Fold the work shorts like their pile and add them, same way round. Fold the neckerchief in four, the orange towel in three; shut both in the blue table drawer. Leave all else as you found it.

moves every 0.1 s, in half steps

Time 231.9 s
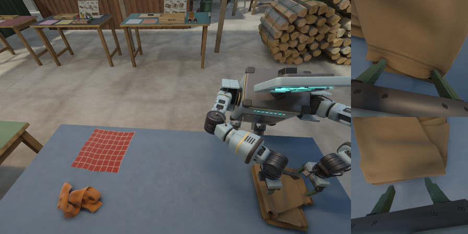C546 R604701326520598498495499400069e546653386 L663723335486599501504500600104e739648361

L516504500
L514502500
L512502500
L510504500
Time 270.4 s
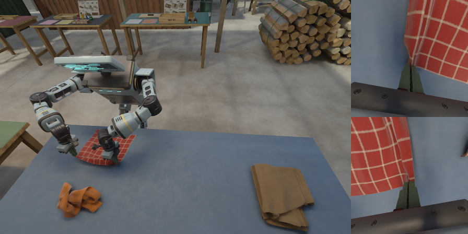C546 R331720384497599488482488402001e279659445 L401726373498599488517512598002e462655425

R507460532486504502500 L508472528486504502500
R507464532488504502500 L508476528488504502500
R506474528490502502500 L506482524490504502500
R504482520492502502500 L504488518492502502500
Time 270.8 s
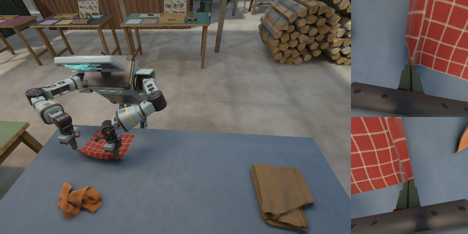C546 R333712391495597478480478405001e274654448 L403720379496598478520522596002e469650428

R502492510 L502494510
hold
hold
R500500500
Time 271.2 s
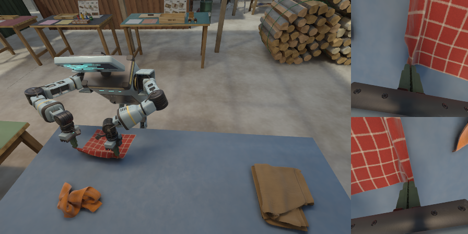C546 R333711392494597477480476405001e274653449 L403719380496597477520524595002e471649429

hold
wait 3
B496501500
B484502500
B468503500
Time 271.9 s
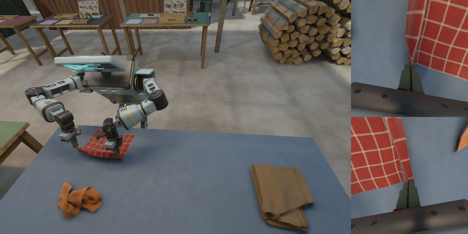C546 R333711393494597477480477405001e274653452 L403720381496597477520523595002e471650431

R502494508 B455504500
B450505500
B454505500
B466504501
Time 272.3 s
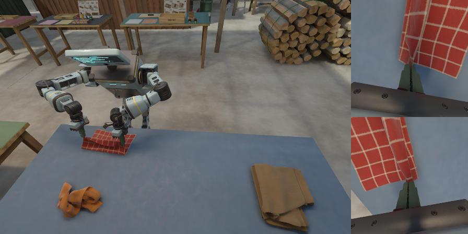C546 R338710415494597477480476405001e279653471 L408719403496597477520524595002e476649451

B482502501
hold
R498504494
hold
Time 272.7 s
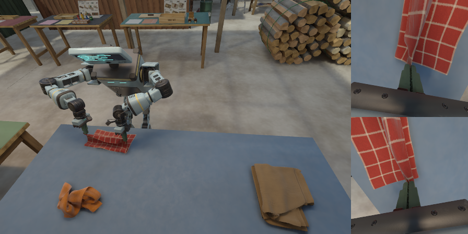C546 R340711419494597477480476405001e280653475 L409719407496597477519523595002e477649456

hold
hold
hold
hold
